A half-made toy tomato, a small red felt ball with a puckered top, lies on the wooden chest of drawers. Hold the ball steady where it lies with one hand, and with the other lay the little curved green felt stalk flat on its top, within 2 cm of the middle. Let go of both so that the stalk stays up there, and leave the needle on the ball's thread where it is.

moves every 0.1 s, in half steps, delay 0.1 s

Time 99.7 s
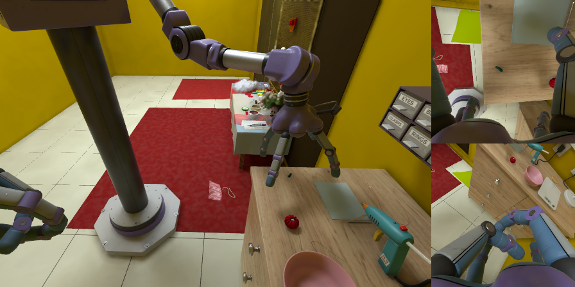C536 R443572293579559517509517402056t500534622i507500666m500609679r493500666 L563599364516597485571477433195t500610679i645500658m500391679r355500659

hold
R508508500496498499500 Lt500488501m500510500
R519514502491494498500 L500502502t500487501m500512500
R527520504485492499500 Lt500489500m500511500
R534526505482490500500 L498502500t500493499m500510499
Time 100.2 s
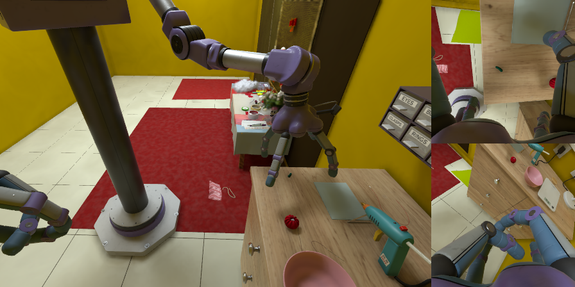C536 R445573293579558517511514402056t500534622i507500666m500609679r493500666 L563599364516597485571477433181t500600680i645500658m500399680r355500659

R544530505477488499500 Lt500495499m500510499
R552534505475488497500 L498502502502500502500t500495500m500511500
R555538509473486499500 L498502502t500494500m500512500
R557538509471486500500 L496504503t500492500m500512500
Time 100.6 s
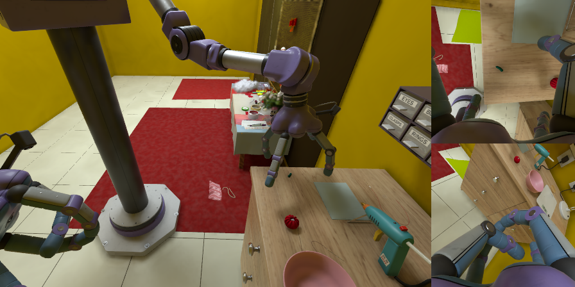C536 R454580294579560515520498402056t500534622i507500666m500609679r493500666 L563600364516598485571478433161t500592679i645500658m500412679r355500659

R559536508470486502500 L496506503500500502500t500492500m500512500
R559536508470486502500 L498504502t500492500m500512500
R559534510472486502500 L498502502502500502500t500492500m500512500
R557536511472484504500 L495504503t500492500m500512500
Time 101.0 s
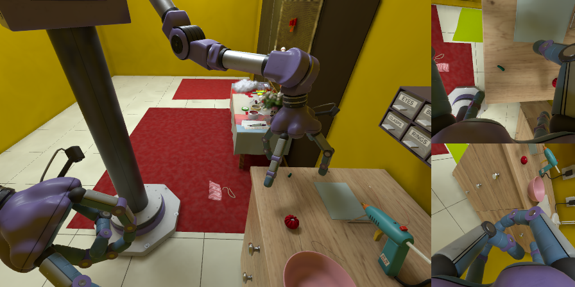C536 R466588296577562511531477408056t500534622i507500666m500609679r493500666 L562600364515598486571479433136t500583679i645500658m500426679r355500659

R557534511473484506500 L496504503500500502500t500492500m500512500
R558534512473486506500 L497506505501500504500t500492500m500512500
R558532512473486506500 L497506505503500504500t500489500m500512500
R556530513473484506500 L496506503t500488500m500512500
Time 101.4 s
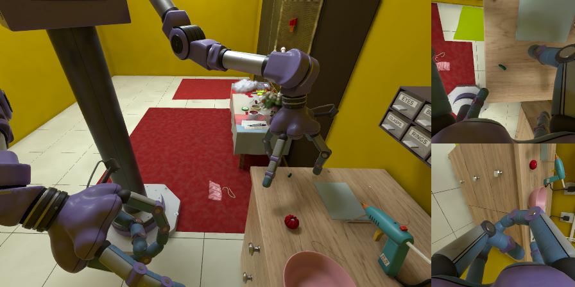C536 R479595298575566507543460419056t500534622i507500666m500609679r493500666 L561601365514598487572481433112t500572679i645500658m500441679r355500659

R556530513473484506500 L496504503502500502500t500488500m500512497
R554530515473484506500 L495504503t500488500m500512492
R552530516473484508500 L496504503500500502500t500488500m500511489
R552526514473484508500 L496506503500500502500t500488499m500513487
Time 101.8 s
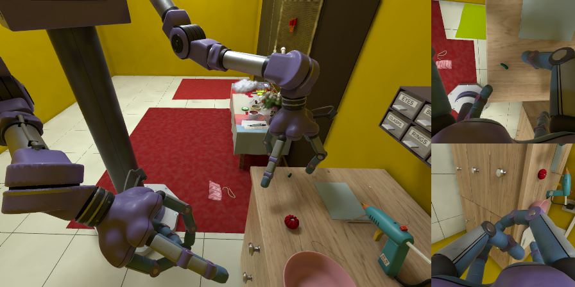C536 R491602301572570503554447434056t500534622i507500666m500609679r493500666 L560602366512599489572483433081t500557679i645500658m500456676r355500659

R552526516473482508500 L497506505502500502500t500488493m500512491
R550526516473482508500 L495506503502500502500t500488489m500511495
R548526516473484508500 L496504503502500502500t500489488m500511499
R546524517475484507500 L496504503503500504500t500488491m500505500
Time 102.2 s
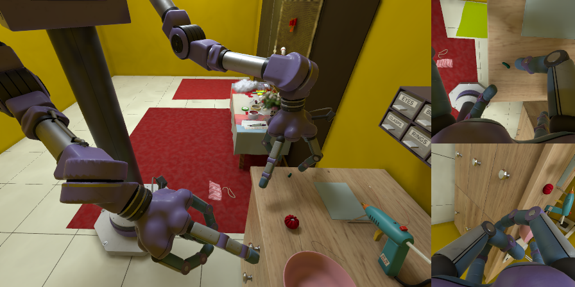C536 R502608304568574498565439454056t500534622i507500666m500609679r493500666 L559603367511599490572485433050t500541672i645500658m500471663r355500659

R544522515475484507500 L496504503t500490495m500505500
R544522515473482508500 L496504503m500504500
R542522518475482505500 L497504505500500502500t500495499
R541518518477484505500 L498504502t500496499
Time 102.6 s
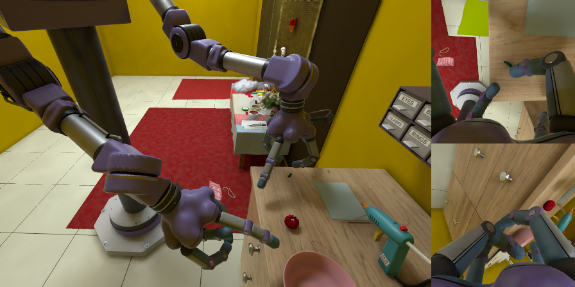C536 R512614308564576493573436476056t500534622i507500666m500609679r493500666 L558604367510599491572487432030t500528664i645500658m500478663r355500659

R532516516478486504500 L498504502502500502500t500496500
R525512513482490504500 L496504503t500498499m500502498
R518510508486492503500 Lt500495497i497500503m500508495r501500501
R516506509490494502500 L498502500500500502500t500498499i500499500m500502498r499500499
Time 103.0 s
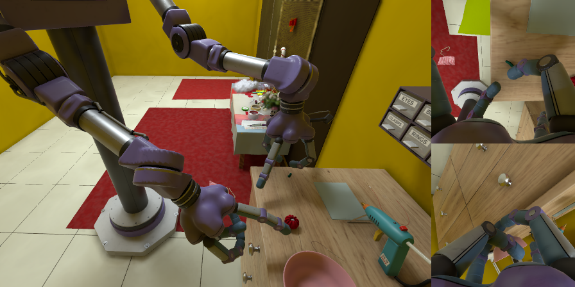C536 R518617311563577489576436493056t500534622i507500666m500609679r493500666 L558605368509599492573488432024t500524663i645500658m500480663r355500659

R509504504494496501500 L498502500t500496498i496500504m500506497r501500501
Lt500499502i502500499m500496503r498500498
Lt500499500i499500501m500501500r499500499
L500500500t500500502i502500498m500495503r498500498
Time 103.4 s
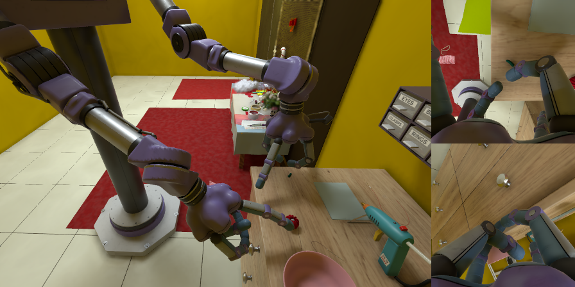C536 R521618312563576487577436500056t500534622i507500666m500609679r493500666 L557606368508599493573489432015t500520661i644500659m500485660r356500660

Lr497500497
Li504500496
hold
Li504500496r496500496
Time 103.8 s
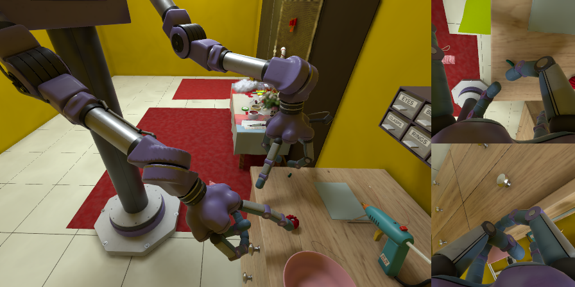C536 R521618312563577486577436500056t500534622i507500666m500609679r493500666 L557606368508599493573489432019t500520663i643500660m500481663r357500660

Li503500497
hold
hold
Li503500497
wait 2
Li503500497
hold
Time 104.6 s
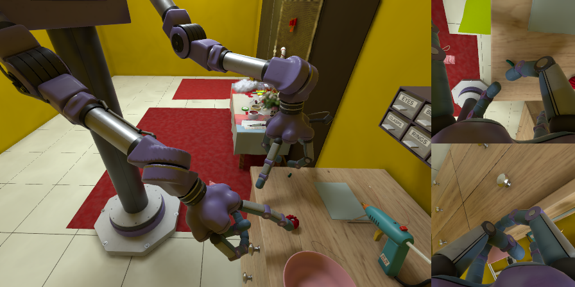C536 R521618312563577486577436499056t500534622i507500666m500609679r493500666 L557606368508599493573489432019t500520663i641500662m500481663r357500660

Li503500497
Li503500497
Li506500494
hold
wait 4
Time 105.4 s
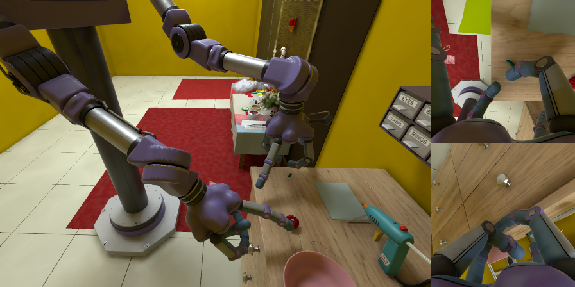C536 R521618312563577486577436499056t500534622i507500666m500609679r493500666 L557606368508599493573489432019t500520663i640500663m500481663r357500660

hold
hold
hold
hold
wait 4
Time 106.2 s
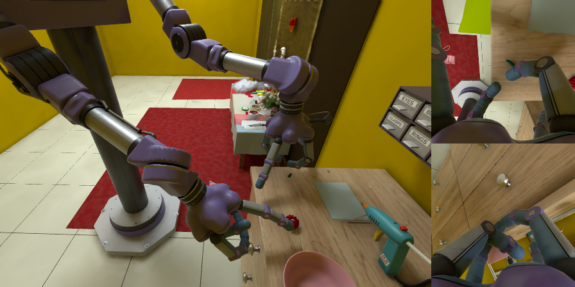C536 R521618312563577486577436499056t500534622i507500666m500609679r493500666 L557606368508599493573489432019t500520663i640500663m500481663r357500660

hold
hold
hold
hold
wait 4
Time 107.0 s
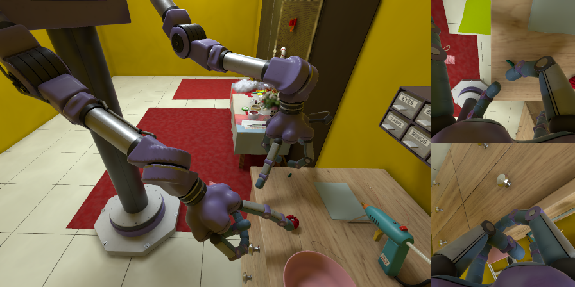C536 R521618312563577486577436499056t500534622i507500666m500609679r493500666 L557606368508599493573489432019t500520663i640500663m500481663r357500660

hold
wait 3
L500512502
L500522502
L500528502
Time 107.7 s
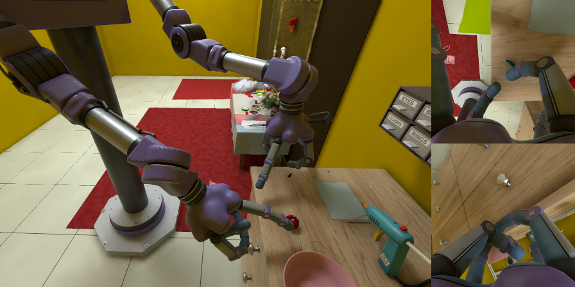C536 R521618312563577486577436499056t500534622i507500666m500609679r493500666 L557607368508599492573489432019t500520663i640500663m500481663r357500660

L500526500
L500522498
L502516498
L504510497
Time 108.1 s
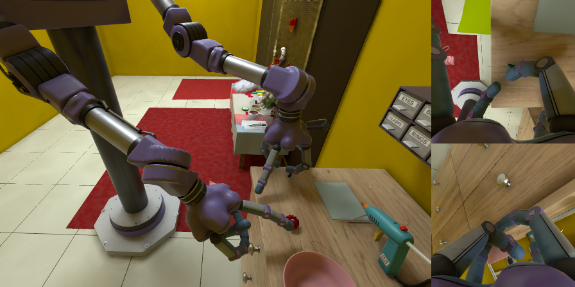C536 R521618312563577486577436499056t500534622i507500666m500609679r493500666 L558612368508599493573489432019t500520663i640500663m500481663r357500660

L505504495
L507500492500500498500
L507500492497500496500
L509498492495500495500
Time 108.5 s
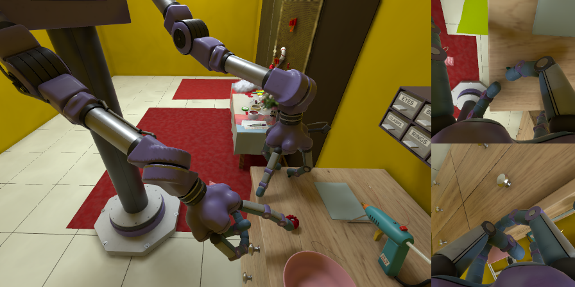C536 R521618312563577486577436499056t500534622i507500666m500609679r493500666 L559613367508599493573489432019t500520663i640500663m500481663r357500660

L511496492494500493500
L514494489492500493500
L513496485492500493500
L515496485494500491500
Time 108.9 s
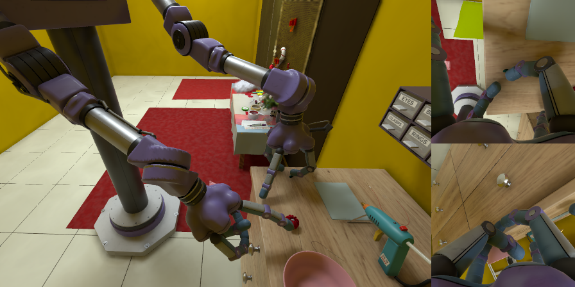C536 R521618312563577486577436499056t500534622i507500666m500609679r493500666 L560613366512599489572484433019t500520663i640500663m500481663r357500660

L512498487494500493500
L507500494
hold
hold
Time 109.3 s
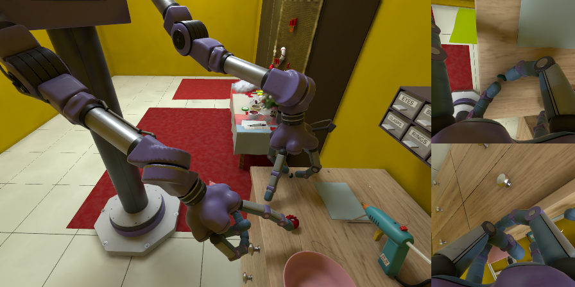C536 R521618312563577486577436499056t500534622i507500666m500609679r493500666 L563612363516598485571478433019t500520663i640500663m500481663r357500660

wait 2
L500502498
L500506498
L500506500
L498504500
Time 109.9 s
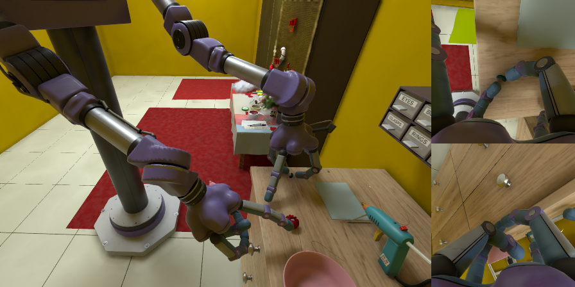C536 R521618312563577486577436499056t500534622i507500666m500609679r493500666 L564613363516597485571478433019t500520663i640500663m500481663r357500660

L500504500
L500504500
L500504500
hold
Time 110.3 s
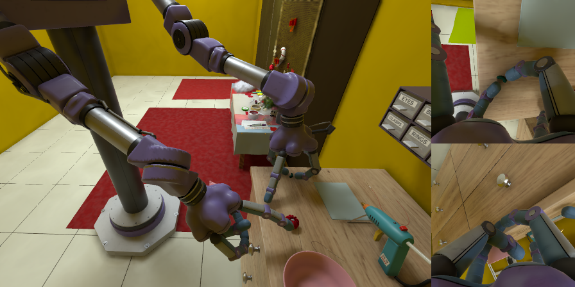C536 R521618312563577486577436499056t500534622i507500666m500609679r493500666 L563614363516597485571478433019t500520663i640500663m500481663r357500660

L500504500
hold
L500500500
Lm500499501
hold
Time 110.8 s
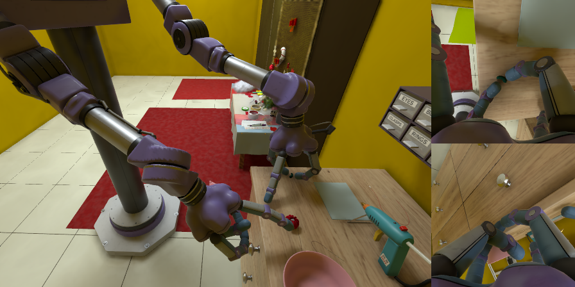C536 R521618312563577486577436499056t500534622i507500666m500609679r493500666 L563614363516598485571478433019t500520663i640500663m500481663r357500660

hold
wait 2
Lt500495500m500504500r497500497
Lm500505500
Lt500495500m500505500
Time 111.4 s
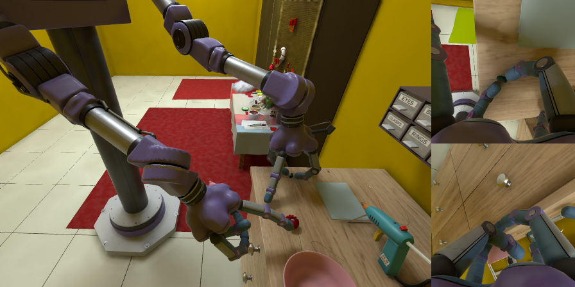C536 R521618312563577486577436499056t500534622i507500666m500609679r493500666 L563614363516597485571478433018t500519663i640500663m500481663r357500660

Lt500495500m500505500r497500497
Lt500495500m500505500
Lt500495500m500505500
Lt500495500m500505500
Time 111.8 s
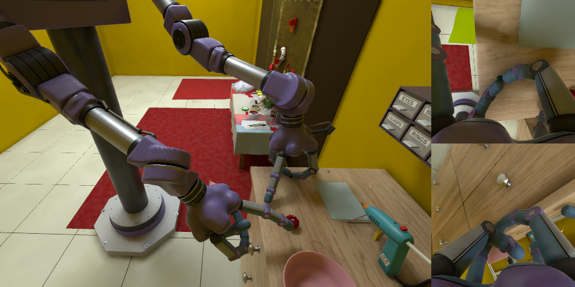C536 R521618312563577486577436499056t500534622i507500666m500609679r493500666 L563614363516597485571478433004t500512663i640500663m500488663r358500661

Lt500498500m500503500
L500502500t500498498i505500496m500504497r497500497
L500504500t500496497i501500500m500506496r501500501
Li497500503r505500504
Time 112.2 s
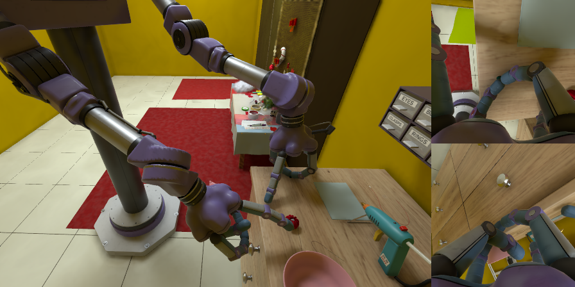C536 R521618312563577486577436499056t500534622i507500666m500609679r493500666 L563614363516597485571478433000t500508663i641500662m500491663r358500661

L500502500i493500505r506500504
L502504500i492500506r506500504
Li492500506r507500505
L500504502i492500505r508500505
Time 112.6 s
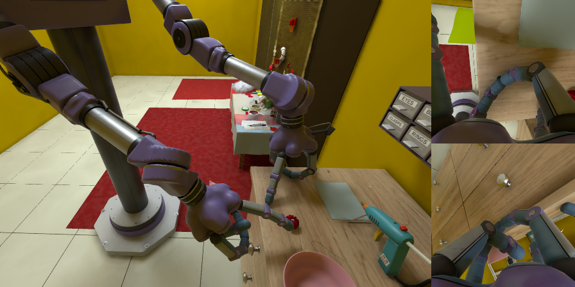C536 R521618312563577486577436499056t500534622i507500666m500609679r493500666 L564615362516597485571478433000t500507662i636500666m500493662r364500665

Lr508500505
Lr508500505
Li495500502r508500505
L500504502i495500503r508500505
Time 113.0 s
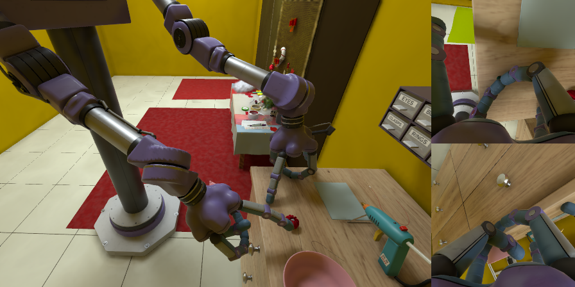C536 R521618312563577486577436499056t500534622i507500666m500609679r493500666 L563614362516597484571478434000t500507663i627500671m500493662r367500667

Li495500503
Lr508500505
hold
L500500502r508499505
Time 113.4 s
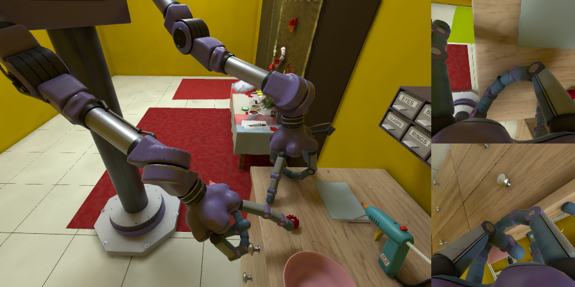C536 R521618312563577486577436499056t500534622i507500666m500609679r493500666 L563614362516597484571478434000t500507663i622500674m500493662r368501668

L500494502
L500488502r508499505
L498484500r507500504
L500480498r505500503
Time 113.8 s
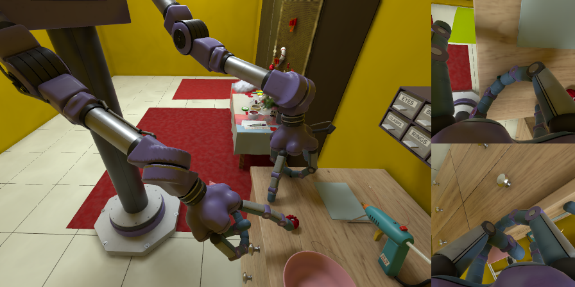C536 R521618312563577487577436499056t500534622i507500666m500609679r493500666 L564613363516597484571478434000t500507663i621500675m500492663r373500672

L500478498r504500502
L500478500r502500501
L500480500
L500484500
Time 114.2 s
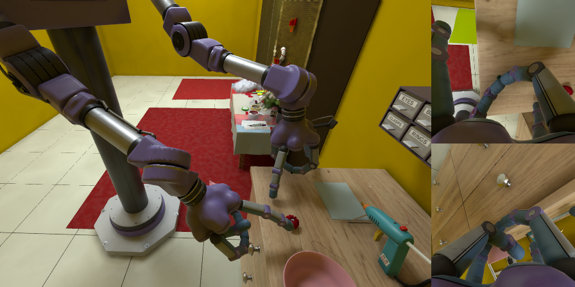C536 R521618312563577487577436499056t500534622i507500666m500609679r493500666 L563609362516597485571477433000t500507663i621500675m500492663r378500674

L500488500
hold
hold
hold
